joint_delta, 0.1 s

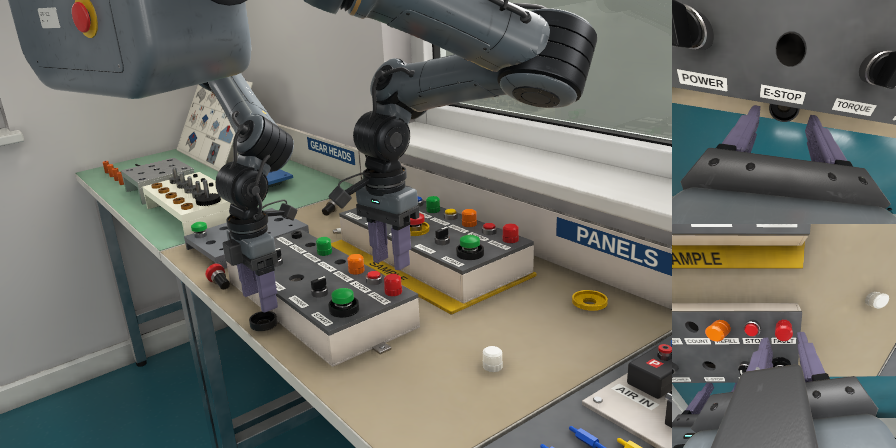R joints 55 40 -93 117 -79 -35 168, 294 -157 129, 0 0 -100, -7 -100 0, 38. L joints 58 9 -122 110 -65 -42 -4, 163 42 59, 0 0 -100, -26 -97 0, 65. Torso joints 589. Base. Camera -474 -803 601, 66 66 -37, 67 -73 -10

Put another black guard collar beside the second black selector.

L478502482453556494439500
